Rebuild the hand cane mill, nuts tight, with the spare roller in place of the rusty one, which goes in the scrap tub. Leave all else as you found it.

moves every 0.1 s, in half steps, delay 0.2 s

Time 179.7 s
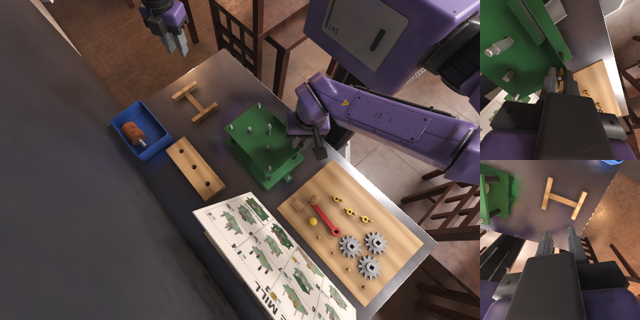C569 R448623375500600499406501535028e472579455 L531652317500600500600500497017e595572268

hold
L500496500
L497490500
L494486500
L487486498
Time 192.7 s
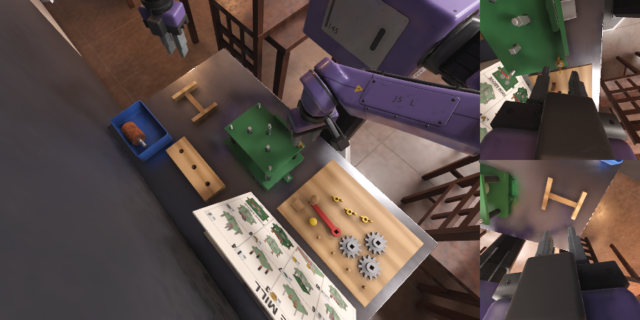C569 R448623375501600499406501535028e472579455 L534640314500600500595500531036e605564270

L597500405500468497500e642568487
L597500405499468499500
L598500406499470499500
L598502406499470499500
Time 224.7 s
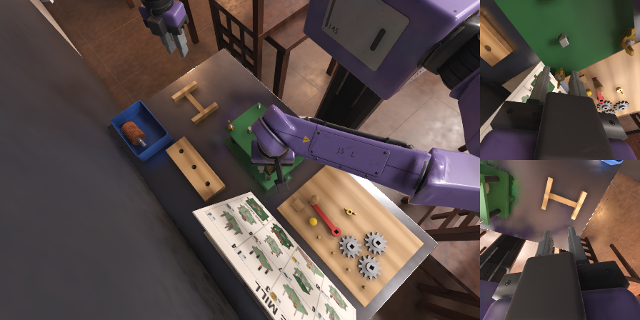C569 R448623375500600499406501535028e472579455 L510652299500600500600500497036e586581268

L486494474500492500500
L485498459500486500500
L478500457500482500500
L471500470500480500500
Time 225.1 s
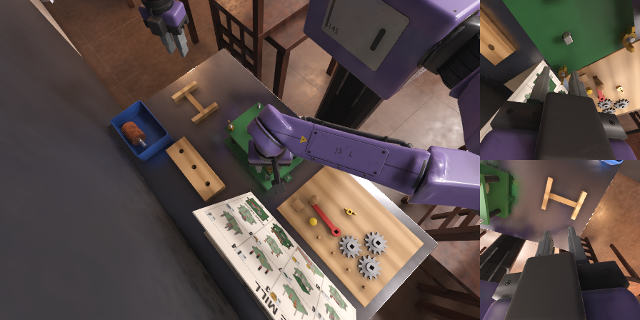C569 R448623375500600499406501535028e472579455 L508650297500600500600500499036e585581268

L463500491500480500500
L460500511499480501500e467500515
L466500531499480501500e466498517
L476500546499480501500e472494517
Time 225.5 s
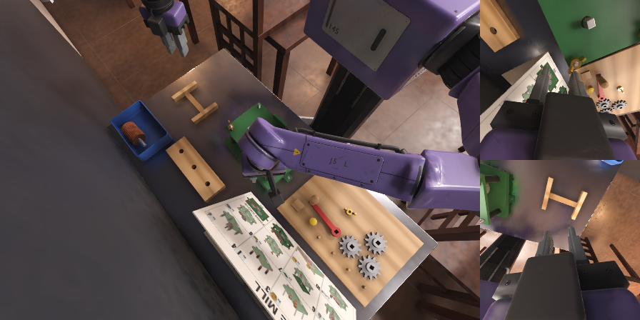C569 R449622375500600499406501535028e472579455 L503650292501600501599499511037e581581270

L491500554500480500500
L505500554500482500500
L521500541500480500500
L532500524500480500500
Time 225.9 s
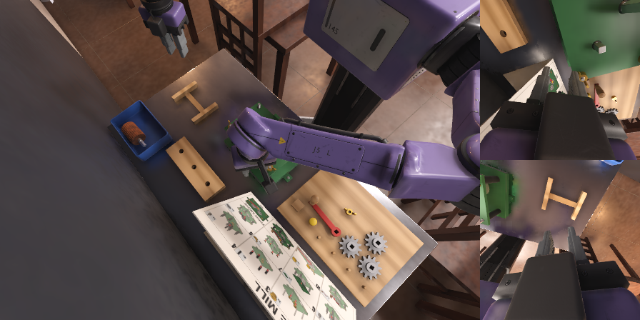C569 R448623375500600499406501535028e472579455 L499650300501600500598499522036e577579273

L541500502501480501500
L544500482501480501500
L541500462501482499500e545502478
L534500449501480499500e540506481
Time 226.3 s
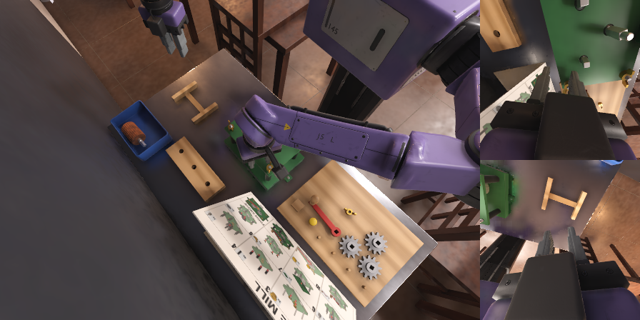C569 R448623375501600499406501535028e472579455 L504650303500600500594500533035e581577272

L522500439500480497500e533506485
L506500441499480499500
L489500452499482499500
L473500470499482499500
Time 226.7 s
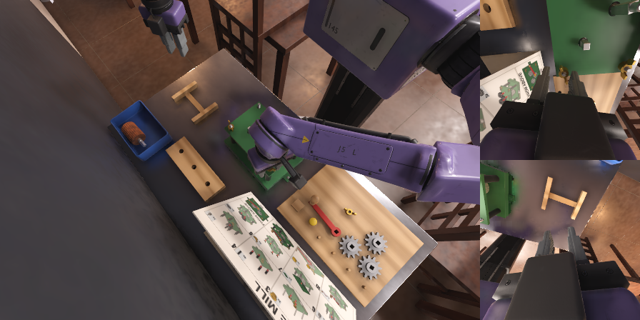C569 R449623375500600499406501535028e472579455 L509650295500600501590500544036e588578269

L462500490500480500500
L455500508499480501500
L456500527499480501500
L464500541499480501500e462494521
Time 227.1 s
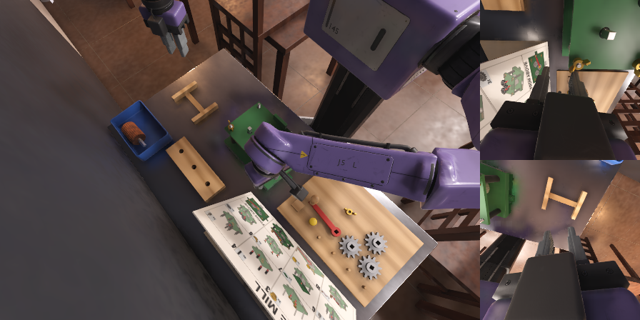C569 R449622375500600499406501535028e472579455 L505650290500600501584499554036e584577270

L478498549500480500500
L495500547500480500500
L515500538500482500500
L531500523500482500500
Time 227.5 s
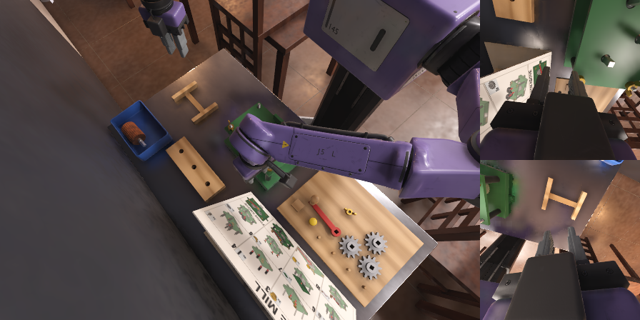C569 R448623375500600499406501535028e472579455 L500651297500600500577500564036e578576274

L544500507501480501500
L552500491500480500500
L554500475500480500500e553498476
L550500459501480499500
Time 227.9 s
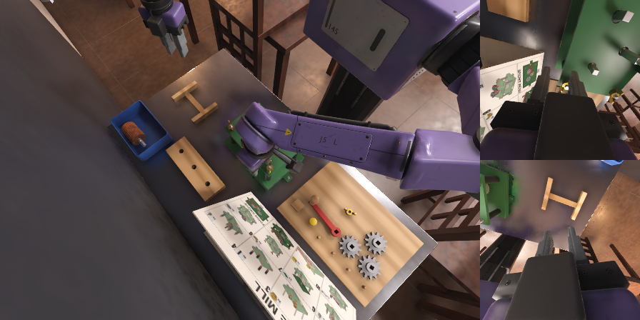C569 R448623375501600499406501535028e472579455 L504651300499600500569500572036e582573273

L536500448501480499500
L516500448501482499500
L495500458499482499500
L475500472499482499500
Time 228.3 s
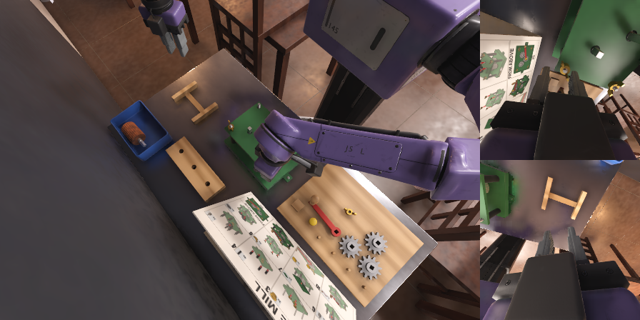C569 R449622375500600499406501535028e472579455 L512651293499600501560500580036e590573269

L459500487499480499500
L450500501500480500500
L449502517500480500500
L456500529499480501500e456500521
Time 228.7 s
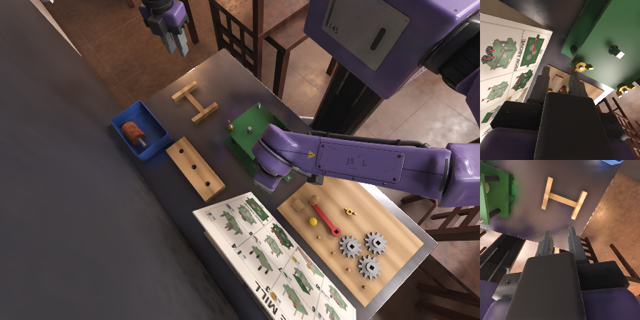C569 R449622375500600499406501535028e472579455 L508651289500600501551499586036e585573271

L473500538499480501500
L490500535499482501500
L501500524
hold
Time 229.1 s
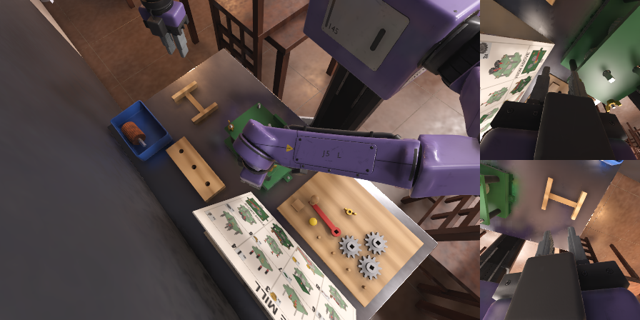C569 R448623375501600499406501535028e472579455 L501651294500600500540500592036e580572274

L500500506
hold
hold
L510498513501494499500
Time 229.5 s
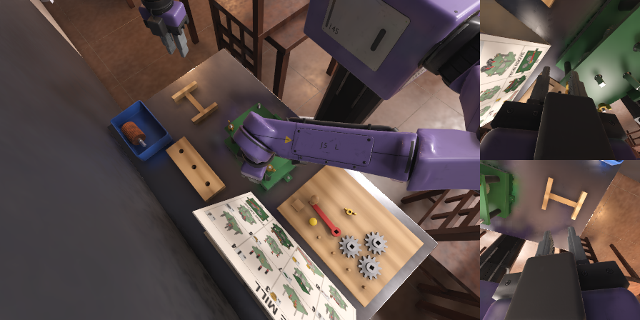C569 R448623375500600499406501535028e472579455 L502651295500600500537500593036e579572275

L525498520501488499500
L542500517500482500500
L556500509500480500500
L561500493501480501500
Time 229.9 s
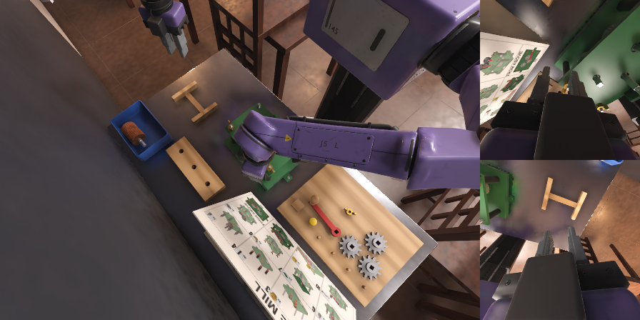C569 R448623375501600499406501535028e472579455 L503651297500600500533500594035e581570275

L560500478501480499500e555496479
L547500465501480499500
L527500459501480499500
L503502460500482500500
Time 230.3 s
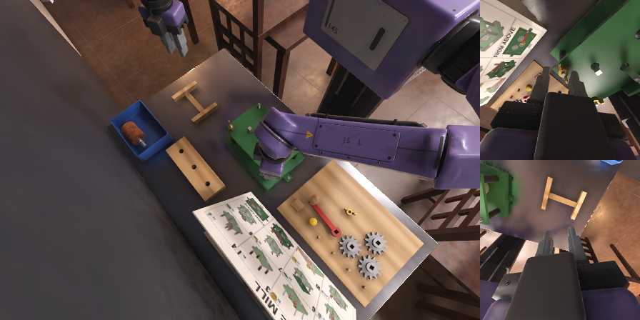C569 R448623375500600499406501535028e472579455 L513651296499600500521500598036e590569271

L482500464499482499500
L462500473499482499500
L451500484499480499500
L446500500500480500500
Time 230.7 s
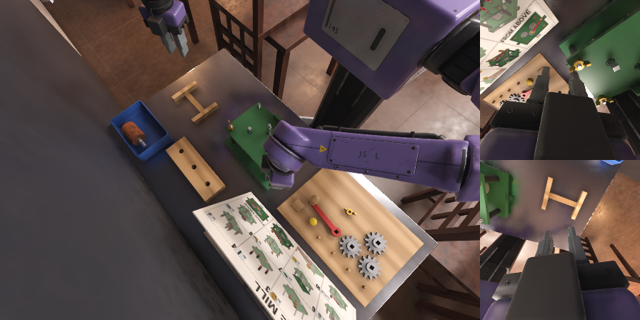C569 R448623375500600499406501535028e472579455 L514651290500600501510499599036e590569271

L448500515499480501500e455502519
L463500528499480501500
L481500535499480501500
L505500540500480500500
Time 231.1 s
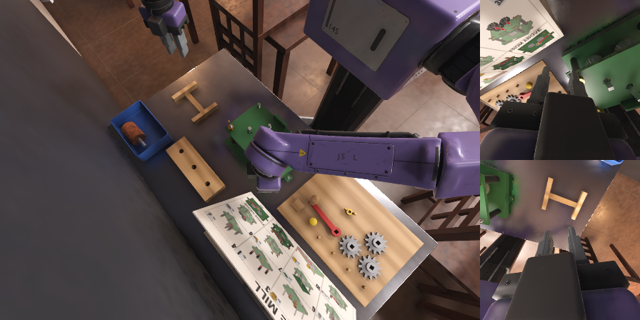C569 R448623375500600499406501535028e472579455 L505651290500600500499500600036e582569275

L525500540501480501500
L544500533501480501500
L556500523500480500500
L561500508500482500500e547486488
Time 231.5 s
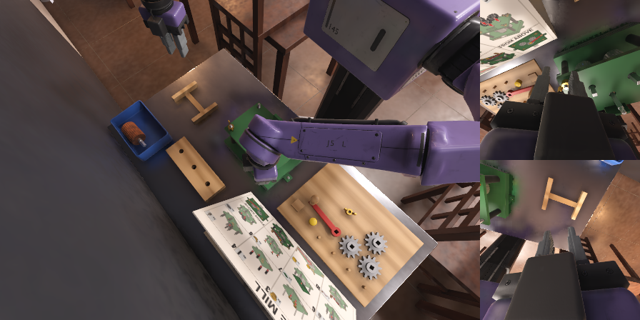C569 R448623375500600499406501535028e472579455 L506651296499600500487500599036e583565276

L555498496501482499500e544494485
L527498493e523498492
L497500500e496500501
L473504507
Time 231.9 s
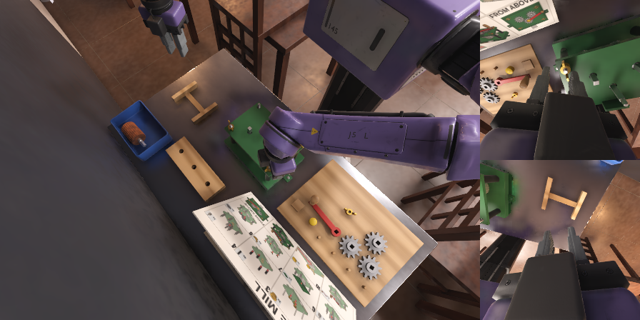C569 R449622375500600499406501535028e472579455 L515651297499600500476500597036e590563274

L465506512
L469512511
L482516507
L493514504
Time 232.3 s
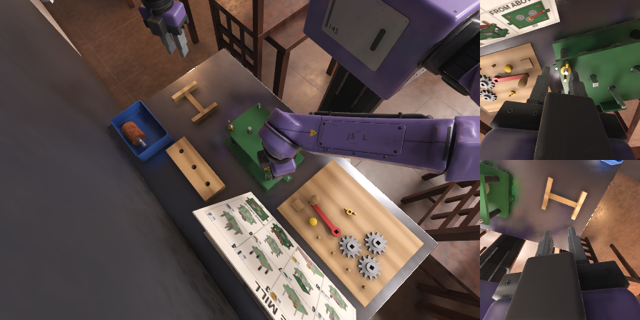C569 R448623375500600499406501535028e472579455 L511652298500600500474500597036e585564276

L499508501
hold
hold
L500500500
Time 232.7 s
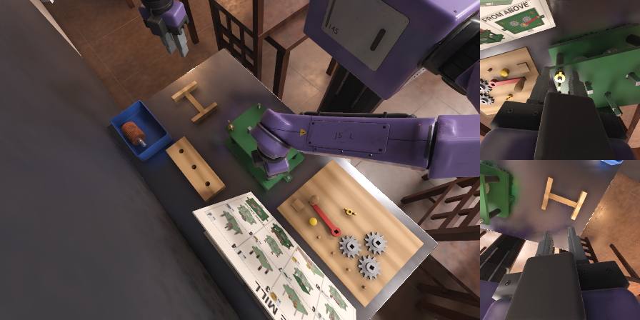C569 R448623375500600499406501535028e472579455 L510654299500600501474499597036e583565276

hold
L500500500500500500464
hold
hold
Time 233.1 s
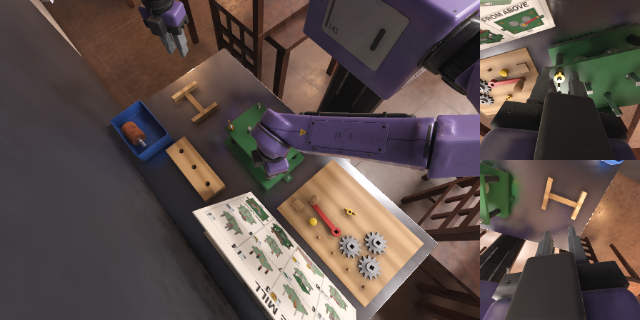C569 R448623375500600499406501535028e472579455 L510654299500600500474499597031e583565276

hold
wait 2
L500500500500520500500
L500500500500558500500e503522486
L500500500500592500500
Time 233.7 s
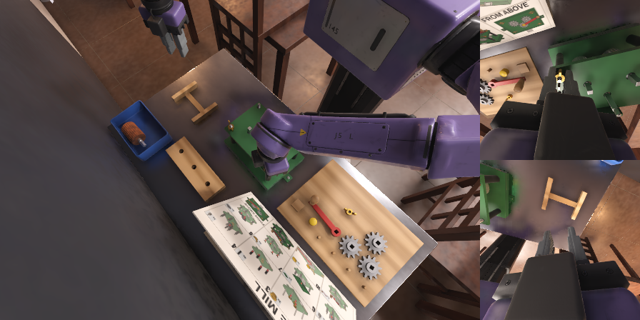C569 R448623375500600499406501535028e472579455 L510654299500600500475499597017e583565276

L500500500500610500500e509540475
L500500500500606500500
L500500500500592500500
L500500500501580501500
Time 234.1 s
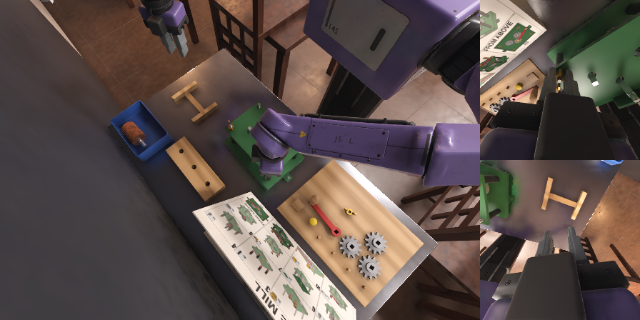C569 R448623375500600499406501535028e472579455 L510654299500600500526500597017e584571273

L500500500501574501500e507526487
L501500499500572500500
L501500499500570500500
L500500497500570500500e501524490
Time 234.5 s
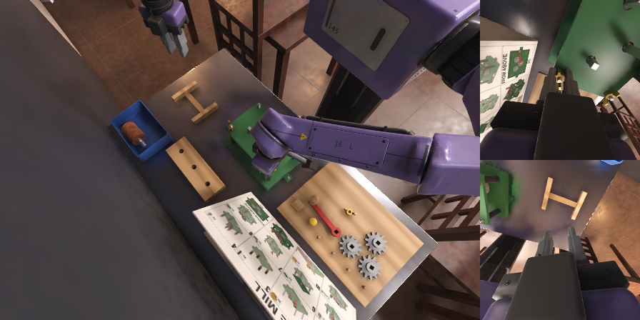C569 R448623375500600499406501535028e472579455 L510654299500600501568500573016e585575271

L500500497500570500500
L500500497499570501500
L500500497500570503500
L500500497501564501500e506522492
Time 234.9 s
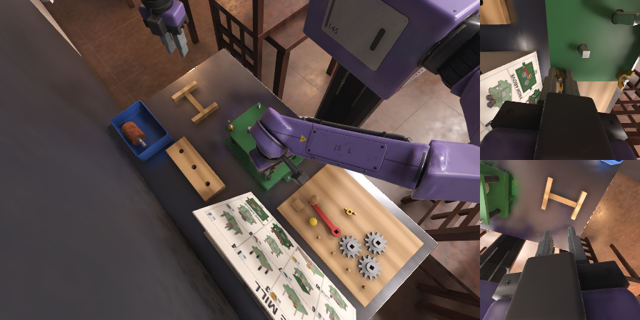C569 R448623375500600499406501535028e472579455 L510654299501600501592499539016e585578269

L500500497501550501500
L500500497500484500500
hold
hold
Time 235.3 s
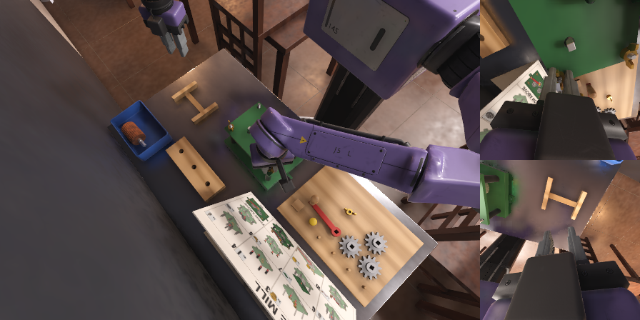C569 R448623375500600499406501535028e472579455 L510654299501600501600499509017e585580269

L500500497
hold
L500500497500496500520
hold
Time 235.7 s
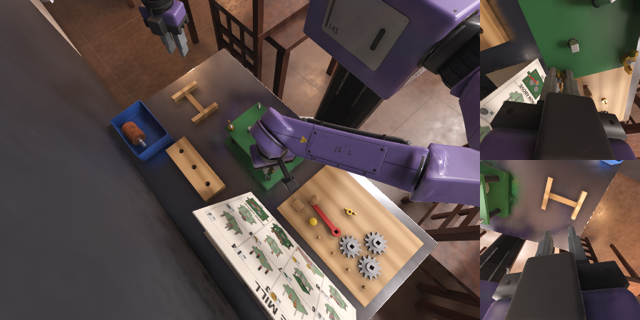C569 R448623375500600499406501535028e472579455 L510654299501600501598499522016e585579269

hold
hold
L500492503
L500478503
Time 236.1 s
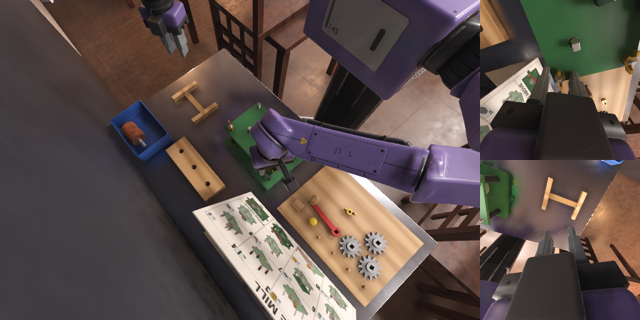C569 R448623375500600499406501535028e472579455 L510654299501600501597499523036e585579269

L503454500
L506426497
L523416489500494500500e534464500
L552434479500486500500e562474489
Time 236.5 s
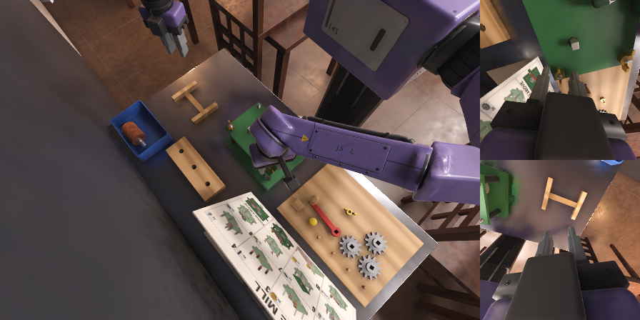C569 R448623375500600499406501535028e472579455 L510649299501600501597499523036e587576270

L584464465499478499500e589488480
L606488454499472499500e612502477
L618498449499470499500e625514478
L622500447501468499500e632526486
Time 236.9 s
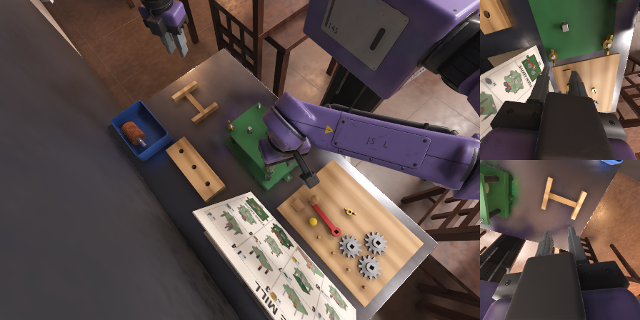C569 R448623375501600499406501535028e472579455 L519639295500600500595500532036e600572267

L623500449501468499500e634536494
L623502449500466497500e636552501
L619506450500464497500e630564510
L612514454500460497500
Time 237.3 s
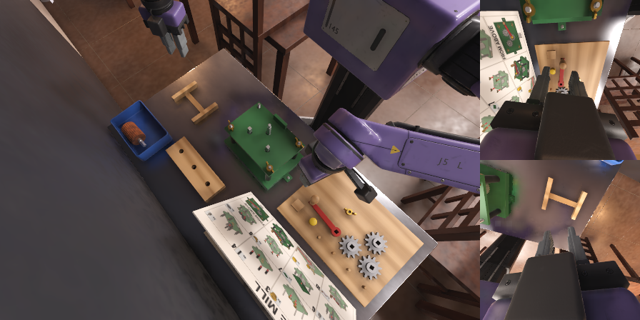C569 R448623375501600499406501535028e472579455 L540639286499600501587500549036e624578265

L604530457499460499500
L595552460497460497500
L581578465500464497500
L562602475500466497500
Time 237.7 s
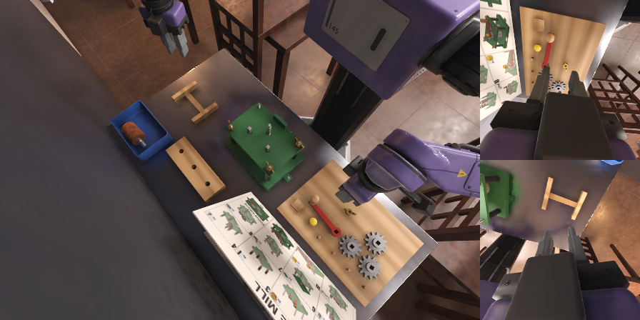C569 R448623375500600499406501535028e472579455 L558641278499600500574500567036e644592269

L541616485500470497500
L521620493499472499500
L509608497499476499500
L503586500499480499500
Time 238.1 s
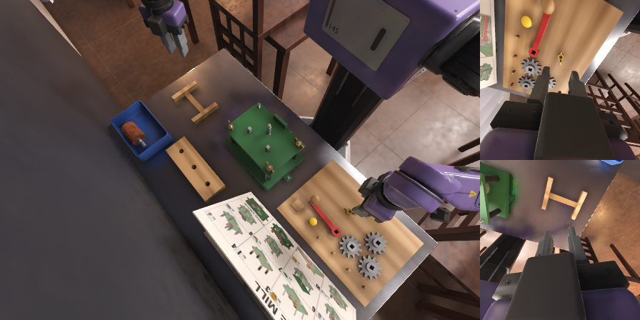C569 R449622375500600499406501535028e472579455 L568658273500600501559499581036e652602273

L501558501497486500500
L500530500
hold
hold
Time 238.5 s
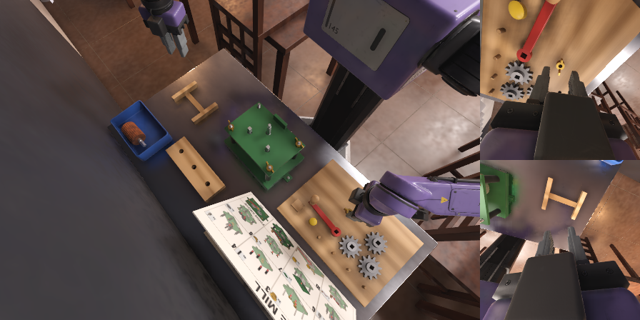C569 R448623375500600499406501535028e472579455 L569672273501600500550500587036e651602272

hold
L503510500501502501500
L503522500501506501500
L504532501
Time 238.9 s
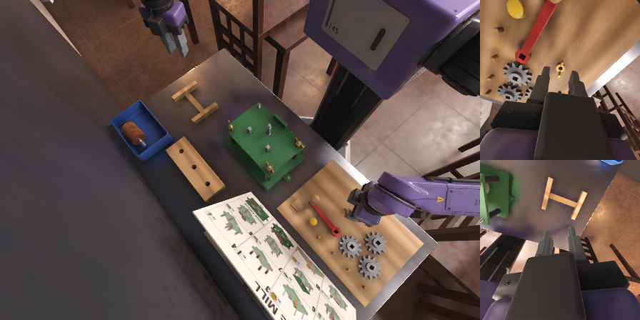C569 R448623375500600499406501535028e472579455 L569673273500600499549500587036e651602272

L503536500
L501536501500502500500
L500532500
hold
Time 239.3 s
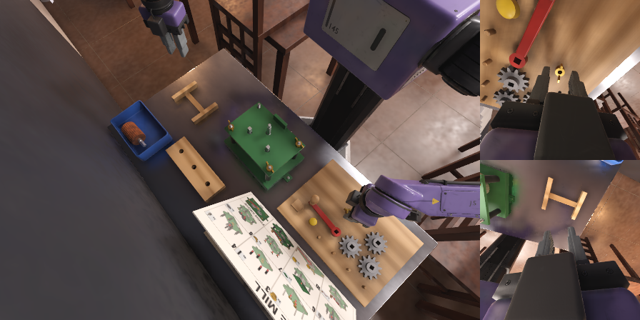C569 R448623375500600499406501535028e472579455 L569679273500600500552500586036e650602272

L500508500
hold
hold
L500500500500500500464
hold
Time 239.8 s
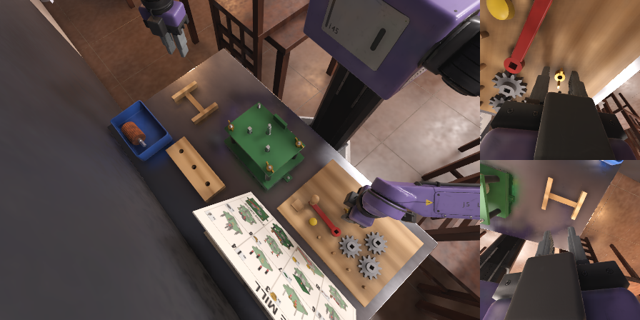C569 R448623375500600499406501535028e472579455 L569682273500600500552500585036e649601271

hold
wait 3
L500492500
L500476500500498500500
L500450500500494500500
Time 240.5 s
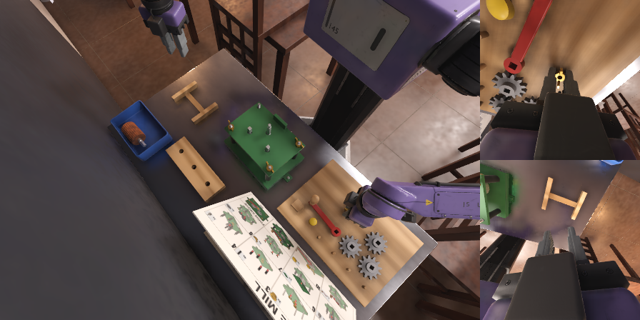C569 R448623375500600499406501535028e472579455 L569682273500600500552500585017e649601271

L500420500500492500500
L500394503500490500500
L497378506501488499500
L489374514501488499500
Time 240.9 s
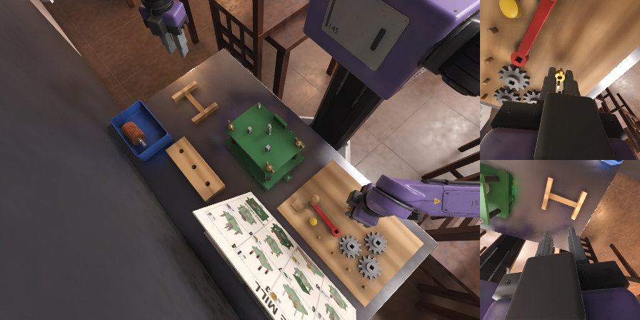C569 R448623375500600499406501535028e472579455 L569672273499600500549500587017e653604274

L477376525501488499500
L463386542501486499500
L447402560501484499500
L433426577501482499500
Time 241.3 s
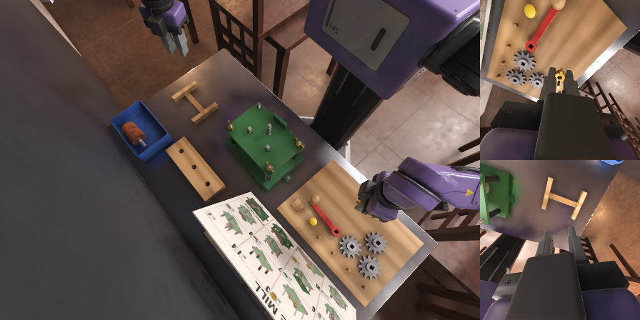C569 R448623375500600499406501535028e472579455 L567651276499600500542500591017e650599272

L423450590500478500500
L417472598500478500500
L413488603501480501500e377406489
L411496604501482501500e370416499
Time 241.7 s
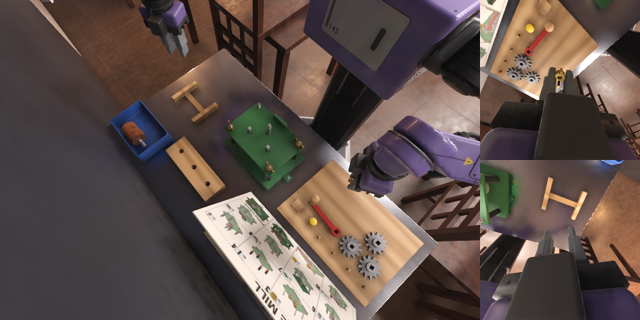C569 R448623375500600499406501535028e472579455 L556639289500600500532500595017e634582267

L410500603501484501500e364428510
L410500603501484501500e363436523
L411500604503486503500e365446534
L411500604503486503500e371454543
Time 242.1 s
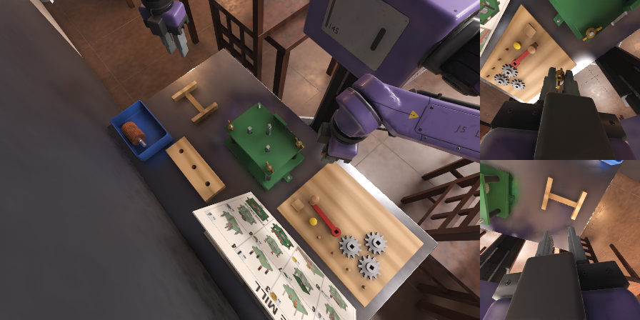C569 R448623375500600499406501535028e472579455 L541638306501600499522501598017e611568268

L411502604503486503500e372464553
L411502604501486501500e375472561
L411502604501486501500e382478568
L411500604501486501500e388486574
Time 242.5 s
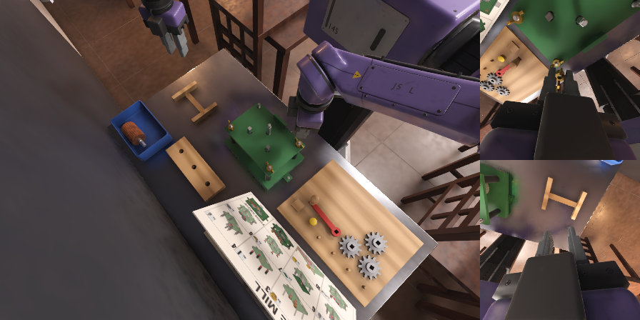C569 R448623375500600499406501535028e472579455 L526638323500600500513500599017e588560277

L411502604501486501500e395492581
L420512596501486501500e406502576
L434534579501488501500e419516566
L454550553e440524545
